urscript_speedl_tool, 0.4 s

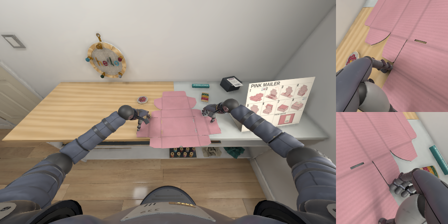R 274 614 464, 10 99 -4, -43 8 90, 58, tips 15 11 124, 20 84 125, 4 83 125, -13 83 122, -28 85 109. L -162 614 423, -10 99 -4, -41 -7 -91, 96, tips 15 12 123, 24 -106 124, 7 -108 125, -10 -40 66, -21 -39 60. Base. Head 0 50. Camera 632, 0 77 64, 100 0 0

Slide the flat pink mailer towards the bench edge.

speedl(in_tool([0.084, -0.034, -0.002, -0.01, 0.01, -0.02]), a=5) # right
rq_move(104) # right
set_thumb([0.000, 0.000, 0.000]) # right
set_index([0.002, -0.003, -0.001]) # right
set_middle([0.000, 0.000, 0.000]) # right
set_ring([0.000, 0.000, 0.000]) # right
set_little([0.000, 0.000, 0.000]) # right
speedl(in_tool([-0.036, 0.097, 0.013, 0.00, 0.01, -0.02]), a=5) # left
rq_move(0) # left
set_thumb([0.000, 0.000, 0.000]) # left
set_index([0.000, 0.000, 0.000]) # left
set_middle([-0.001, 0.006, -0.001]) # left
set_ring([0.000, 0.000, 0.000]) # left
set_little([0.000, 0.000, 0.000]) # left
set_base([0.000, 0.000, 0.000])
set_head([0.00, 0.00])
